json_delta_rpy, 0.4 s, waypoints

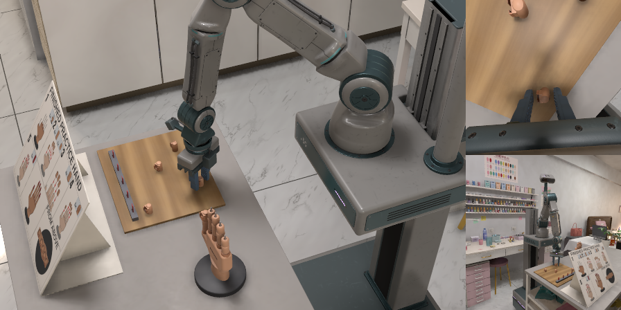R 417 -145 27, 1 0 -100, -84 -55 -1, 33. Base. Camera 796 1143 1470, -24 -66 -71, -93 35 -1

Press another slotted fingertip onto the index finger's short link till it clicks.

{"arm": {"position": {"x": 0.2, "y": 0.1, "z": 3.9}, "rotation": {"roll": -0.3, "pitch": 0.1, "yaw": -0.4}, "grip": 0.10}, "base": {"forward": -0.1, "left": 0.0, "turn_left": 0.0}}
